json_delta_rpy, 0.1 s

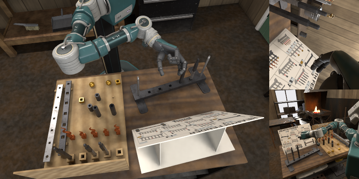R 576 -160 231, 68 -63 -37, 67 74 -5, 57, tips 15 13 124, 24 83 126, 6 86 125, -10 40 66, -22 39 60. Base. Camera 799 -569 823, -39 36 -85, 72 70 -4

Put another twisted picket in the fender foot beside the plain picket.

{"arm": {"position": {"x": 0.5, "y": -23.8, "z": 0.2}, "rotation": {"roll": 0.0, "pitch": -0.1, "yaw": -5.2}, "grip": 0.38, "thumb": {"thumb_x": 0.0, "thumb_y": 1.4, "thumb_z": 0.1}, "index": {"index_x": 0.0, "index_y": -4.1, "index_z": 0.0}, "middle": {"middle_x": 0.0, "middle_y": -3.9, "middle_z": 0.0}}}
